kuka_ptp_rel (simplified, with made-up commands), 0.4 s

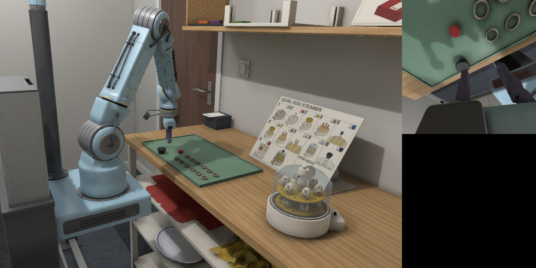R joints -9 25 26 127 -29 38 61, 395 193 92, -1 0 -100, -36 -93 1, 47. Torso joints 523. Base. Camera -208 -975 514, 53 80 -30, 84 -54 4

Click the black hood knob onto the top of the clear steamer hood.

PTP_REL {A1 -8.54, A2 4.70, A3 -2.63, A4 -2.15, A5 -2.27, A6 -3.18, A7 7.87}
